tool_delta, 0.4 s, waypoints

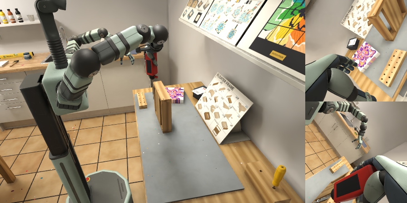R -40 319 855, -7 98 16, -29 -17 94, 25, tips -17 18 96, 17 51 104, 6 61 105, -12 60 102. L -228 499 1382, -1 100 0, -99 -1 12, 74, tips 13 4 104, 18 -83 105, 3 -83 105, -11 -83 102. Base. Camera 816, -3 53 85, 100 7 0

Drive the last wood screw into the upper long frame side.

R496511501501500499485t525546481i500479490m499484494r502490498 L490501505500501500501t500501500i500500500m500500500r500500500 B497494495
